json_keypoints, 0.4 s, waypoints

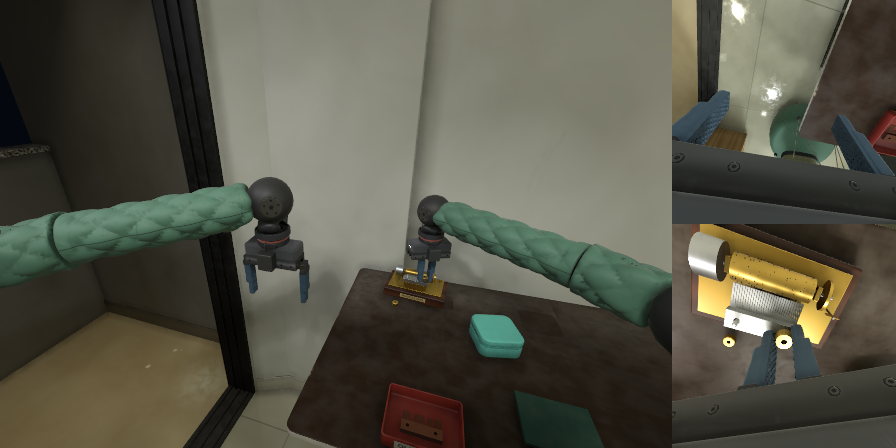R 958 -11 830, 0 0 -100, 39 -92 0, 17. L 644 302 934, 0 0 -100, 0 -100 0, 110. Camera 154 30 1330, 88 26 -40, 28 -96 0
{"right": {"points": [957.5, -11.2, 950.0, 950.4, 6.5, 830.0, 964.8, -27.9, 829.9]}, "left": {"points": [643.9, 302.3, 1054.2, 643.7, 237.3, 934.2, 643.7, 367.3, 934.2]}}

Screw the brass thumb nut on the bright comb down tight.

{"right": {"points": [957.6, -10.9, 951.2, 963.7, 1.2, 831.2, 950.2, -22.8, 831.2]}, "left": {"points": [643.9, 302.3, 1054.4, 643.6, 237.3, 934.5, 643.6, 367.3, 934.4]}}
